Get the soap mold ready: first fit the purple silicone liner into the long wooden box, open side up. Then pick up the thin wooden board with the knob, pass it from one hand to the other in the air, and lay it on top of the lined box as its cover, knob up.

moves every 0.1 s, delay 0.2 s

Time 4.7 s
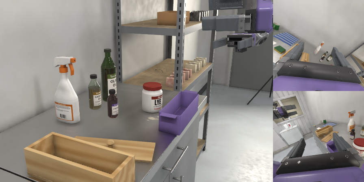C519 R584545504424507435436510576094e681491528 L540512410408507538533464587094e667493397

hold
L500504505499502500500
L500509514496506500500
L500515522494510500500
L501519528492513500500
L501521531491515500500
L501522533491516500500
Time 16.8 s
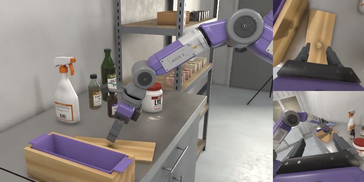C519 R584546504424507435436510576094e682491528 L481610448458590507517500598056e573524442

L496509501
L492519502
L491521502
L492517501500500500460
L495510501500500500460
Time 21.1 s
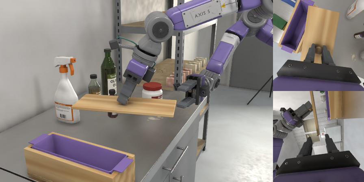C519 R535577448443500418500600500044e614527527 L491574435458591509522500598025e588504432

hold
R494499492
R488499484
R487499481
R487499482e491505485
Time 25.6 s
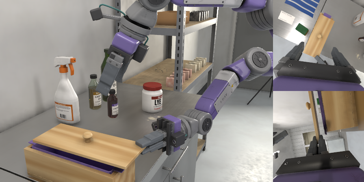C519 R502593401423501436501600500008e600558479 L484553404458590509522500598094e581509416

R500508501
R500510500
R500509500
R500509500500500502500
R500507501500500502518
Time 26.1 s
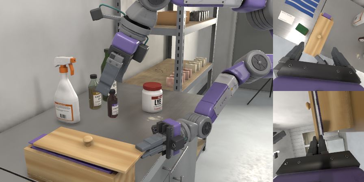C519 R502597401423501436501600500008e600560479 L484553404458590509522500598094e581509416

R500505501
hold
R500501500
hold
hold
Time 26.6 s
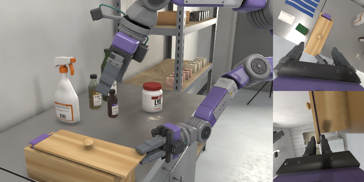C519 R502599402423499436499600500026e600564478 L484553404458590509522500598094e581509416

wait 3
R507500495
R513500491
R516500489
R515499490
R509491493
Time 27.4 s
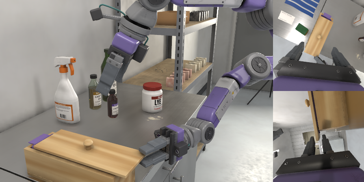C519 R505600400423500436499600500026e600562478 L484553404458590509522500598094e581509416

R502483498
R497487500
R493493502
R489498503
R486500504
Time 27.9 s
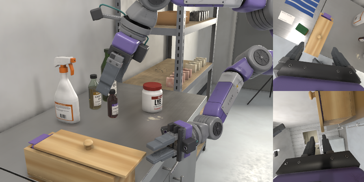C519 R508595397423499436499600500026e600556478 L484553404458590509522500598094e581509416

R486500504
R487500503
R489501503
R491501502
hold
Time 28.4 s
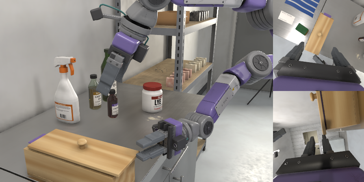C519 R502594398423499436499600500026e600561477 L484553404458590509522500598094e581509416

R498500501
hold
hold
R511496500e500482505
R522490502500499500540
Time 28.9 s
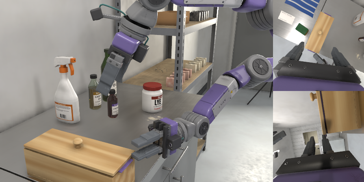C519 R499594399423499436499600500026e600564476 L484553404458590509522500598094e581509416

R529482511500497500540
R531478520500495500540
R529476524500494500540
R527478522500495500540
R521482517500496500540
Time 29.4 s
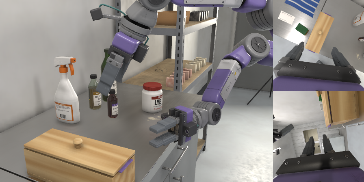C519 R511587404426500433500600500030e600547487 L484553404458590509522500598094e581509416

R514488511500497500535
R507494505500498500500
hold
hold
hold
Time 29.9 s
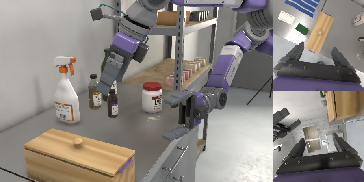C519 R521579412430500428500600500094e603536498 L484553404458590509522500598094e581509416

hold
hold
hold
hold
hold
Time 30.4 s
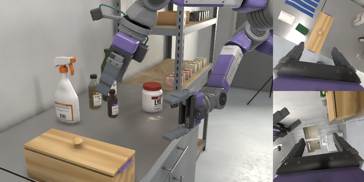C519 R521579412430500428500600500094e603536498 L484553404458590509522500598094e581509416

hold
hold
hold
hold
hold
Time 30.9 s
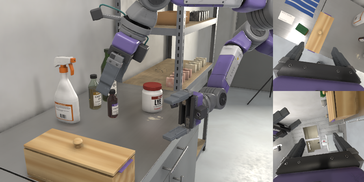C519 R521579412430500428500600500094e603536498 L484553404458590509522500598094e581509416

done
